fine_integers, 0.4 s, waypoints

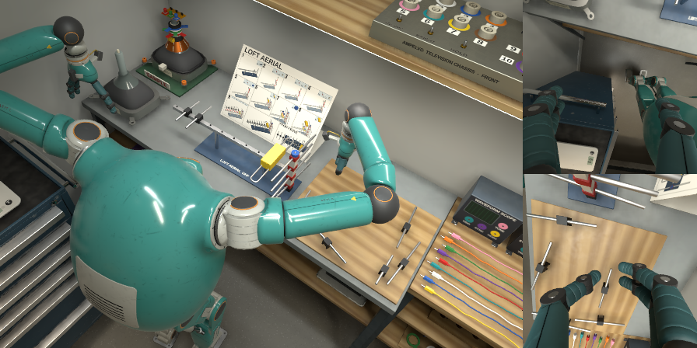R 496 -353 167, 1 1 -100, 99 13 1, 24, tips 0 -21 145, 12 20 146, -12 20 147. L 215 377 334, 0 0 -100, 0 -100 0, 126, tips 0 75 145, 12 -74 147, -12 -74 147. Base. Camera -402 -456 1186, 57 24 -78, 46 -89 6
49588,-35297,16718,-20680,-23633,-161,2419,0,-2118,14529,1151,1987,14636,-1152,2035,14684,21500,37713,33358,-31410,5,12,12610,0,7514,14544,1151,-7403,14656,-1151,-7403,14656,0,0,0

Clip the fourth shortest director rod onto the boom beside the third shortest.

49241,-47549,7755,-24218,-19937,-41,2327,0,-2103,14551,1151,1969,14595,-1152,2024,14689,21489,37713,33343,-31404,6,17,12610,0,7514,14544,1152,-7403,14656,-1151,-7403,14656,-6,15,-1
